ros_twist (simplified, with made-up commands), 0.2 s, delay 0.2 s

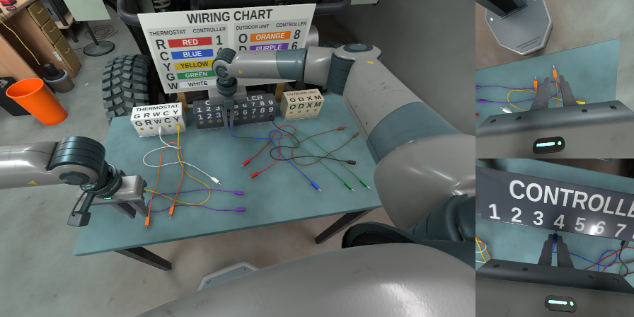R 690 -174 48, 3 0 -100, -16 -99 0, 11. L 405 180 80, 0 0 -100, 23 97 0, 25. Base. Camera 125 -23 632, 55 -18 -82, -32 -95 0

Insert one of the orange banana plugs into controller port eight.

right_twist: {linear: {x: 0.025, y: -0.005, z: 0.005}, angular: {x: 0.00, y: 0.00, z: 0.00}}
right_gripper: {position: 0.000}
left_twist: {linear: {x: 0.000, y: 0.000, z: 0.000}, angular: {x: 0.00, y: 0.00, z: 0.00}}
left_gripper: {position: 0.025}
cmd_vel: {linear: {x: 0.000, y: 0.000}, angular: {z: 0.00}}
